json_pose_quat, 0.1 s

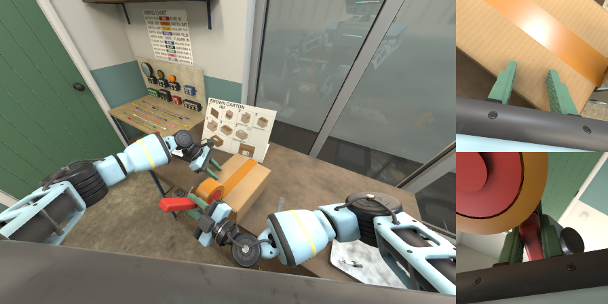R 329 149 231, 54 84 0, -65 42 -63, 22. L 521 98 140, -9 -65 -76, -99 14 -1, 41. Base. Head 6 43. Camera 104 8 660, 73 7 -68, 10 -99 0
{"right": {"position": [0.329, 0.149, 0.231], "rotation": [0.698, -0.525, 0.474, 0.111], "gripper": 0.022}, "left": {"position": [0.521, 0.098, 0.140], "rotation": [0.262, 0.615, -0.707, 0.232], "gripper": 0.041}, "base": [0.000, 0.000, 0.000], "head": [0.102, 0.750]}

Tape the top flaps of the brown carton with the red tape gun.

{"right": {"position": [0.345, 0.140, 0.240], "rotation": [0.699, -0.505, 0.490, 0.129], "gripper": 0.000}, "left": {"position": [0.521, 0.099, 0.131], "rotation": [0.256, 0.618, -0.708, 0.227], "gripper": 0.040}}
